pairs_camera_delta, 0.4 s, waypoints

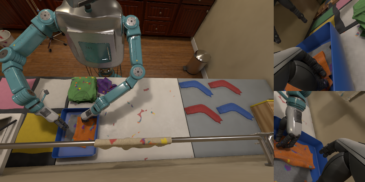R -457 187 722, -2 63 78, 84 43 -33, 96, tips 15 -12 123, 22 105 124, 4 106 125. L -340 194 860, -20 50 85, 85 -34 40, 7, tips 15 -34 125, 21 -57 126, 4 -55 126. Base. Camera 905, 9 -45 -89

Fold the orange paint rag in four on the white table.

R: position x=+0 y=+0 z=+0 thumb thumb_x=+0 thumb_y=+0 thumb_z=+0 index index_x=+1 index_y=+0 index_z=+0 middle middle_x=+0 middle_y=+0 middle_z=+0 | L: position x=-1 y=+2 z=+3 rotation rx=+0.2 ry=+0.4 rz=-0.1 grip=-7 thumb thumb_x=+0 thumb_y=-8 thumb_z=-1 index index_x=+0 index_y=+9 index_z=-2 middle middle_x=+0 middle_y=+9 middle_z=-1
